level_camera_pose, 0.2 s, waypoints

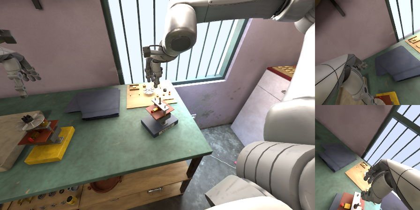R -18 250 439, -7 100 4, -41 -7 91, 31, tips 15 27 134, 25 74 136, 7 74 136, -11 43 71. L -445 221 365, 0 100 0, 46 0 -89, 104, tips 9 10 133, 25 -112 135, 6 -113 135, -11 -113 131. Base. Head -27 41. Camera 496, 0 65 76, 100 0 0
R496563360493600504459493591031t500500500i500500500m500500500r500500500 L389555341500600500546500411104t500500500i500500500m500500500r500500500 B500500500 E500500

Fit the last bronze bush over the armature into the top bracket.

R497570368494600504474494597026t500501500i500498500m500497500r500500499
